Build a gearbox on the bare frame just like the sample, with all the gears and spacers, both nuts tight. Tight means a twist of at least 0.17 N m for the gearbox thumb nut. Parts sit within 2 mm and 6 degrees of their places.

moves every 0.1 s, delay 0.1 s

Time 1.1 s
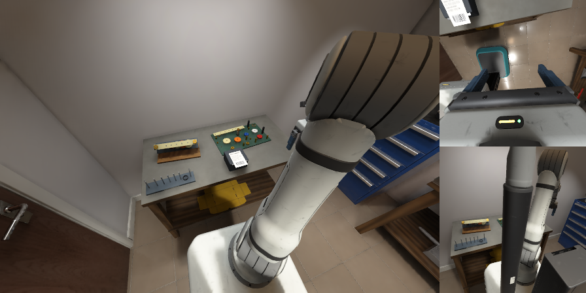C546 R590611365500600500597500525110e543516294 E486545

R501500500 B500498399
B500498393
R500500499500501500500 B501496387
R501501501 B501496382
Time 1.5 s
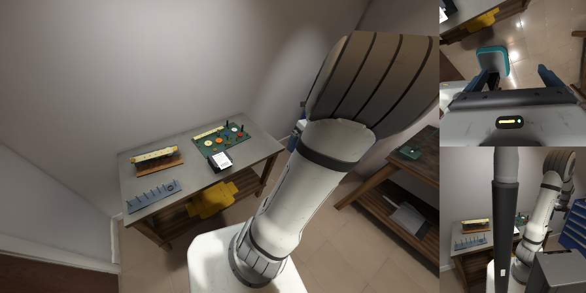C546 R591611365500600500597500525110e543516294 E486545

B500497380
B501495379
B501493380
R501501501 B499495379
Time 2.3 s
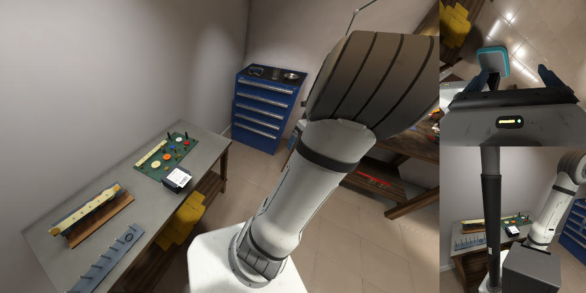C546 R591611365500600500597500524110e543516294 E486545

B502491409
B506487425
R503506508 B502493444
R494496495 B501493447
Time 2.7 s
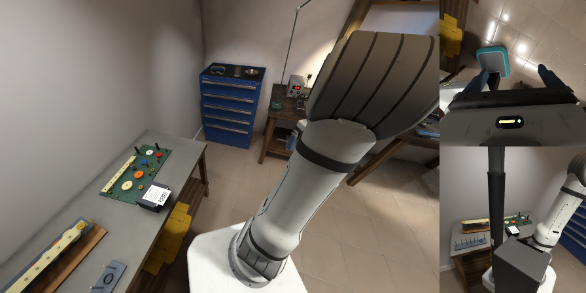C546 R590612364500600500597500524110e541517292 E486545

B501490455
R504504506 B499491461
R499501500500499500500 B497492468
R497497497 B498491477
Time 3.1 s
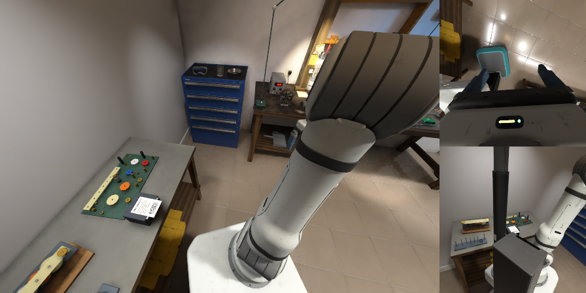C546 R590612365500600500597500524110e542517293 E486545

B499490485
R500501503 B505490491
B515490495
B526491505
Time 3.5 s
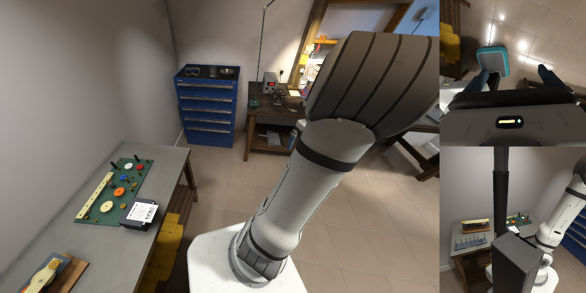C546 R590611365500600500597500525110e543516294 E486545

B534493516
B540494518
B544495518
B545495519
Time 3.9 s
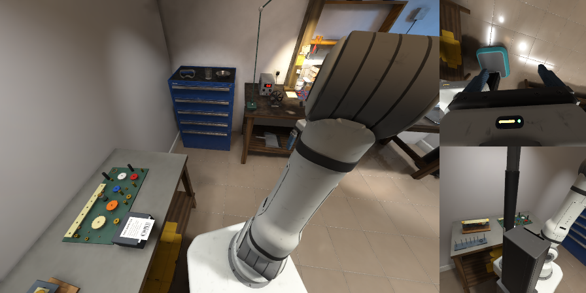C546 R590611365500600500597500525110e543516294 E486545

B542496519
R500500499 B536497519
B529497519
B519497519
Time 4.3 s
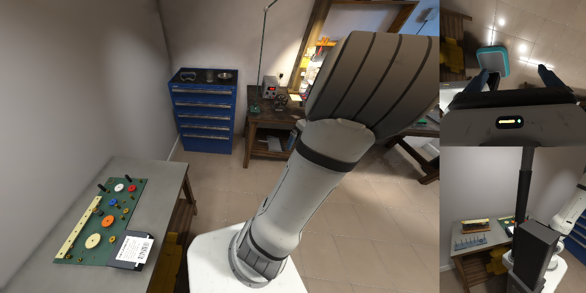C546 R590611365500600500597500525110e543516294 E486545

hold
R500499498 B502497520
B501498521
B502499529
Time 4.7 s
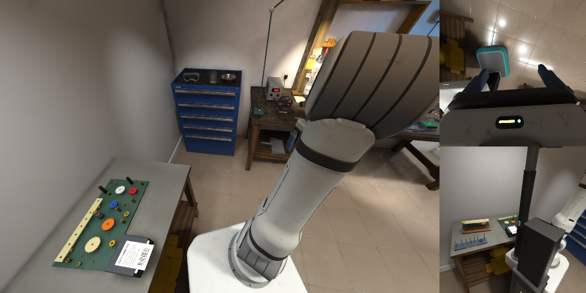C546 R590611366500600500597500525110e542516295 E486545

B503498539
B504499551
R499500500 B505499562
B507500573
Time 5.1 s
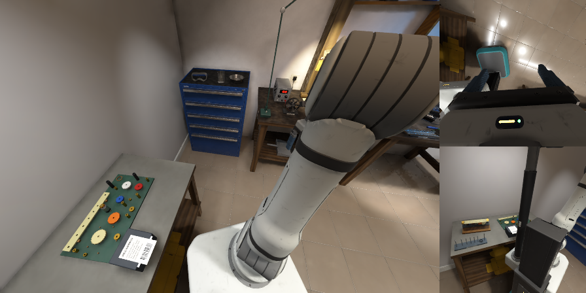C546 R590611365500600500597500525110e542516294 E486545

B509500584
R499500501 B510501595
B511501604
B512501611
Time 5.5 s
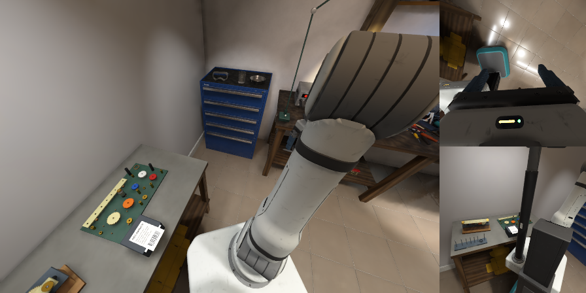C546 R589611366500600500597500525110e543516294 E486545

R500500500500499500500 B512502618
B514504624
B514504625
B513503628
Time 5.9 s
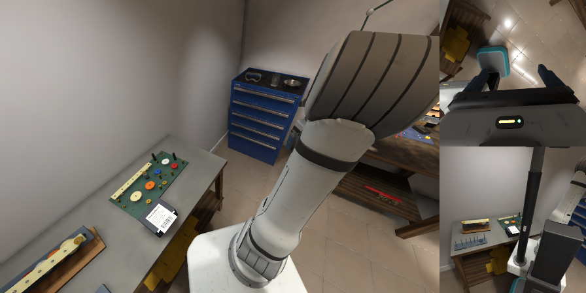C546 R589611366500600500597500526110e543516294 E486545

B513506627
B516510620
B513507614
B511505608
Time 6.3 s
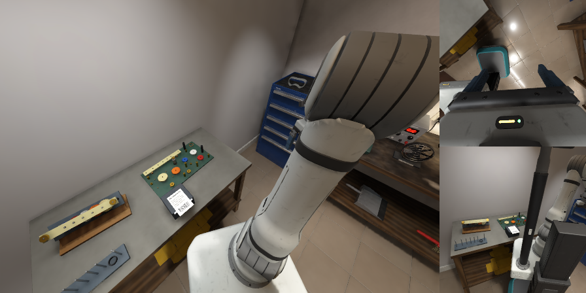C546 R590611366500600500597500526110e544516294 E486545

B512511593
B511512581
R499500500 B507508572
B510513560
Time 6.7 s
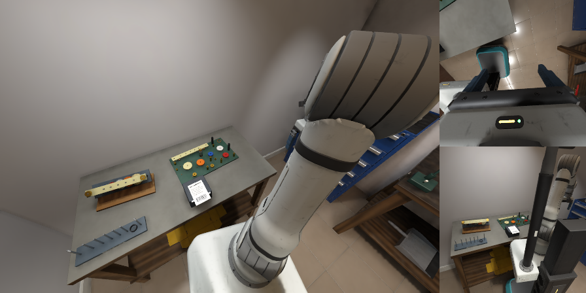C546 R590611365501600500597499526110e545516292 E486545

R497500502 B508514546
B504511537
R507500496500501501500 B501512533
B500514527
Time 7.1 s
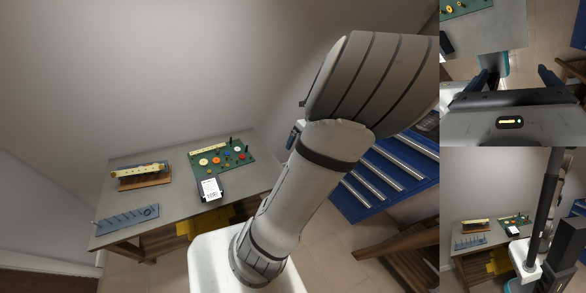C546 R590611365501600500597500526110e543516294 E486545

B498514524
R502500499 B498514518
R504500498
hold
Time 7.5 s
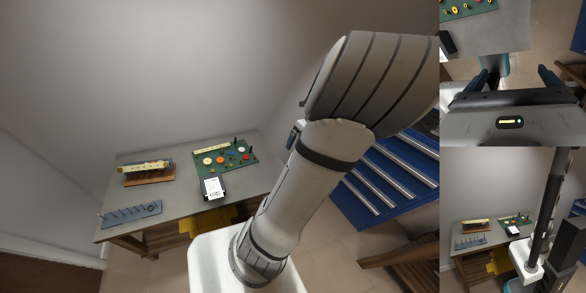C546 R589611365500600500597500525110e542516294 E486545

hold
hold
hold
hold
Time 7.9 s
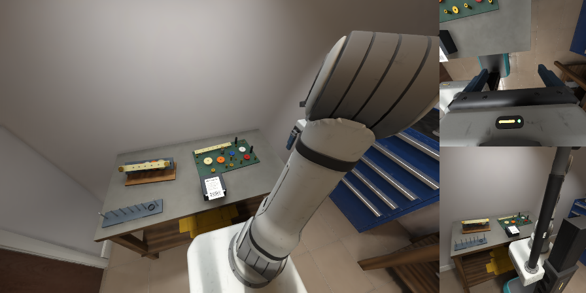C546 R590611365500600500597500525110e543516294 E486545

hold
hold
hold
B500500500 E507502
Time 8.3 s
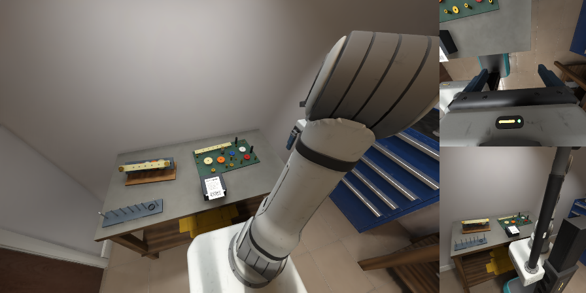C546 R590611365500600500597500525110e543516294 E486545

E528507
E557514
E578519
E580519
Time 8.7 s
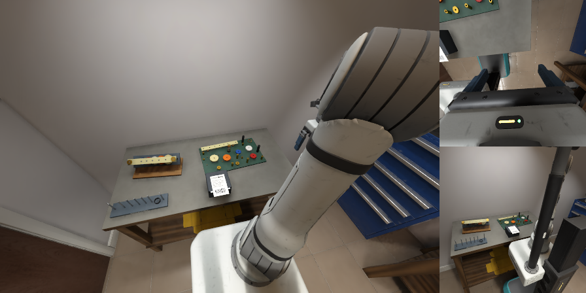C547 R602611357500600500599500516110e548516291 E491547

E558514
hold
hold
hold
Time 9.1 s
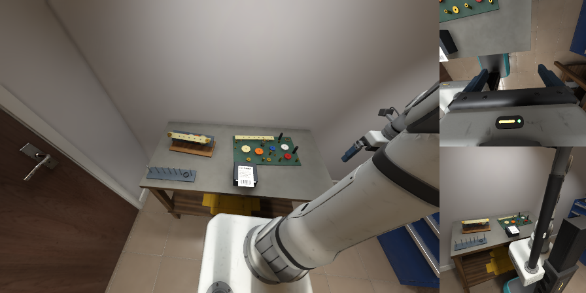C551 R632610326500600500599500489110e562515277 E507551

hold
hold
hold
R496503505500498500460
R492506511500496500460
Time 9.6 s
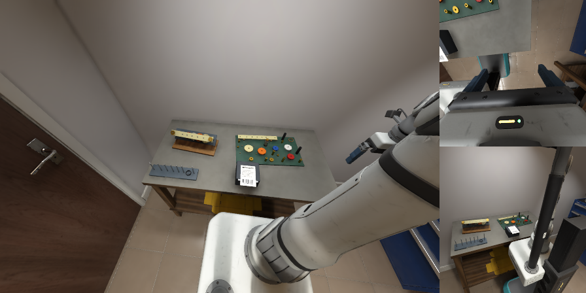C551 R633610324500600500599500487110e563515276 E508551

R487510519500490500460
R483513524500484500460
R481515526500481500460
R481514525500481500460
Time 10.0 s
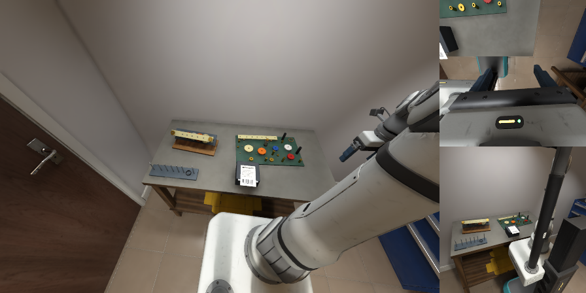C551 R628614331500600500600500501086e563515279 E508551

R483514524501481500460
R484514523501480500460
R485514522500480500466
R485514521500481500500
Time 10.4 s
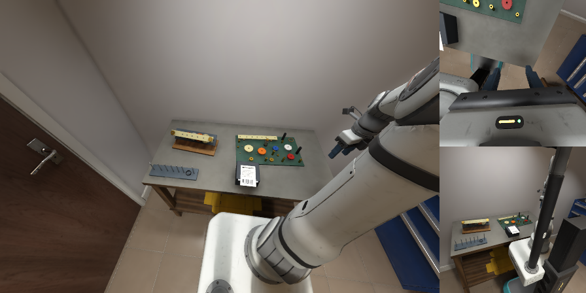C551 R621620342500600500596500529050e564516283 E508551

R485515521500481501500
R485515520501481501500
R486515520501481500500
R486516519500481500500
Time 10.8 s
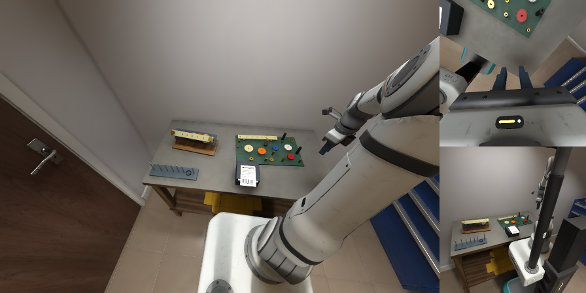C551 R615626351500600500584500555025e565518289 E508551

R486517519500480500500
R486518519501480500500
R486518518501481500500
R487519518500481500500
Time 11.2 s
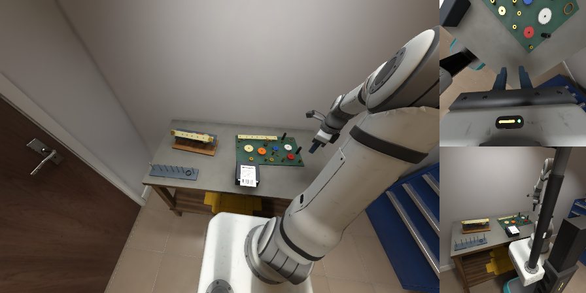C551 R609633359500600500565500576025e566521296 E508551

R488521518500481500500
R488523518500481500500
R488525517501480500500
R488529516501481500500
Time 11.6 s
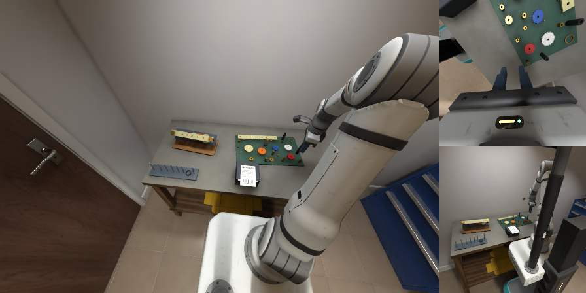C551 R603642366500600500541500591025e568524304 E508551

R490533514500483500500
R492536511500486500500
R494533507500492501500
R497528503
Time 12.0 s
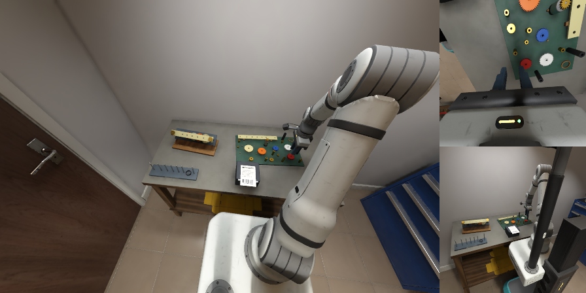C551 R599656372500600500517500599025e570531315 E508551

R499518501501500500500
R500511500
R500505500
R500502500
